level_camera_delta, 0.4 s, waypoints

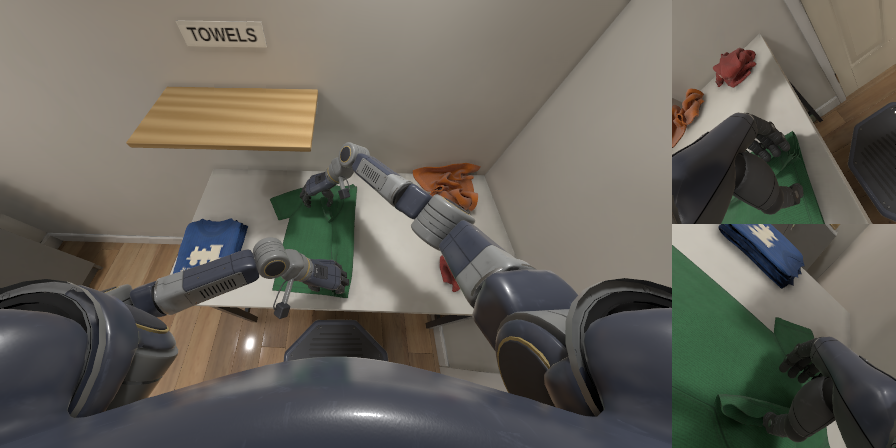R -61 657 462, 0 100 0, -100 0 0, 54, tips 15 12 124, 21 81 125, 4 81 125, -13 82 122, -28 84 109. L -24 657 161, 0 100 0, -100 0 1, 44, tips 15 -18 125, 21 -77 126, 4 -77 125, -12 -77 121, -28 -79 109. Base. Head 0 60. Camera 694, 0 87 50, 100 0 0

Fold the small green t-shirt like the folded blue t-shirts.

R518504500500500500499t500500500i500500500m500500500r500500500l500499500 L504501501500500500499t500501499i500500500m500500500r500500500l500500500 E500499
